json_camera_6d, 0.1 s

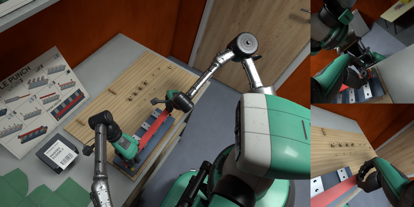R 63 18 1019, -10 56 82, -3 -83 56, 20, tips 14 29 124, 24 65 125, 6 64 125, -10 43 56, -22 42 51. L -110 219 866, -7 55 83, -87 -44 21, 21, tips 16 -27 124, 24 -64 126, 6 -63 125, -10 -43 56, -22 -42 51. Base. Camera 1813, 8 -55 -83
{"right": {"position": [0.063, 0.018, 1.019], "rotation": [-0.995, -0.026, -0.100, -0.034, -0.828, 0.559], "gripper": 0.020, "thumb": [0.014, 0.029, 0.124], "index": [0.024, 0.065, 0.125], "middle": [0.006, 0.064, 0.125], "ring": [-0.010, 0.043, 0.056], "little": [-0.022, 0.042, 0.051]}, "left": {"position": [-0.110, 0.219, 0.866], "rotation": [-0.482, 0.711, -0.513, -0.873, -0.438, 0.214], "gripper": 0.021, "thumb": [0.016, -0.027, 0.124], "index": [0.024, -0.064, 0.126], "middle": [0.006, -0.063, 0.125], "ring": [-0.010, -0.043, 0.056], "little": [-0.022, -0.042, 0.051]}, "base": [0.000, 0.000, 0.000]}

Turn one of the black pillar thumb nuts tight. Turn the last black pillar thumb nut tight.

{"right": {"position": [0.063, 0.018, 1.019], "rotation": [-0.962, -0.262, 0.080, 0.262, -0.792, 0.551], "gripper": 0.005, "thumb": [0.018, 0.043, 0.120], "index": [0.023, 0.059, 0.123], "middle": [0.006, 0.058, 0.123], "ring": [-0.010, 0.043, 0.056], "little": [-0.021, 0.041, 0.051]}, "left": {"position": [-0.111, 0.220, 0.865], "rotation": [-0.711, 0.547, -0.441, -0.698, -0.621, 0.356], "gripper": 0.006, "thumb": [0.017, -0.035, 0.123], "index": [0.023, -0.057, 0.124], "middle": [0.006, -0.060, 0.124], "ring": [-0.010, -0.043, 0.056], "little": [-0.021, -0.041, 0.052]}, "base": [0.000, 0.000, 0.000]}
